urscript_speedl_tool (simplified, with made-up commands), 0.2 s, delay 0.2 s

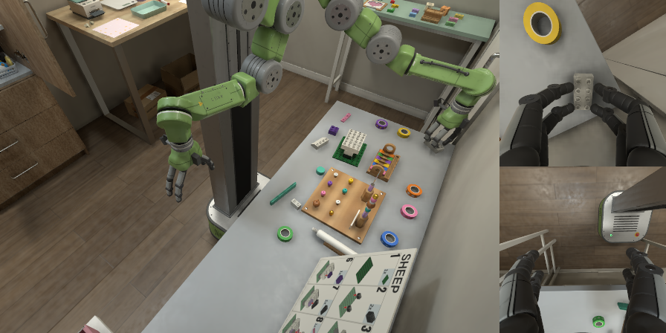R -180 684 529, 0 100 0, 58 0 81, 126, tips 18 -74 147, 18 74 147, -18 74 147, -18 -74 147. L 705 752 762, 0 100 0, 93 0 37, 28, tips 18 23 145, 18 -21 145, -18 -20 145, -18 20 145. Base. Camera 786, 0 76 65, 100 0 0

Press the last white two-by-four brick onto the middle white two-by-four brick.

right: speedl(in_tool([0.000, 0.000, 0.000, 0.00, 0.00, 0.00]), a=5)
right: rq_move(0)
right: set_thumb([0.000, 0.000, 0.000])
right: set_index([0.000, 0.000, 0.000])
right: set_middle([0.000, 0.000, 0.000])
right: set_ring([0.000, 0.000, 0.000])
left: speedl(in_tool([0.003, -0.001, 0.018, 0.00, 0.00, 0.00]), a=5)
left: rq_move(167)
left: set_thumb([0.000, 0.000, 0.000])
left: set_index([0.000, 0.000, 0.000])
left: set_middle([0.000, 0.000, 0.000])
left: set_ring([0.000, 0.000, 0.000])
set_base([0.000, 0.000, 0.00])
